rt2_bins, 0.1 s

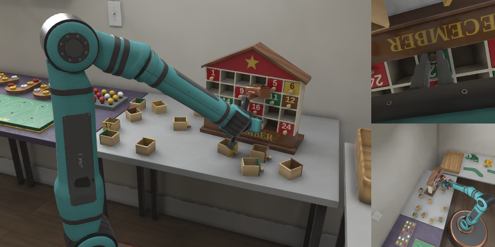R 663 -253 85, 89 4 -45, -5 100 0, 13. Base. Camera -515 -685 671, 77 47 -43, 52 -85 1

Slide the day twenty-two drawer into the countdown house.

0 128 128 128 128 128 128 186 128 128 128
